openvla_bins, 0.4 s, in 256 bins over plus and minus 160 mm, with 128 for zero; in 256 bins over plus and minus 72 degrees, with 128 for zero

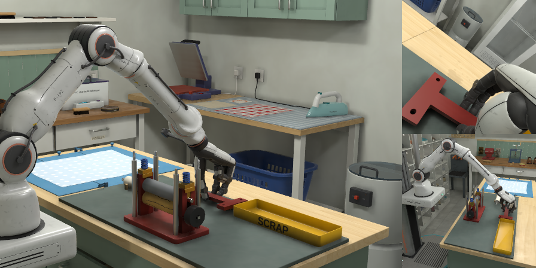R 33 194 2017, -1 98 22, 74 -14 66, 25, tips 21 43 176, 34 90 178, 9 90 177, -15 61 80, -31 59 73. Base. Camera 660, 1 -98 -21

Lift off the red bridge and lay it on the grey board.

128 128 128 128 128 128 75 128 118 129 128 136 129 128 136 129 128 127 132 127 128 130 128 128 128
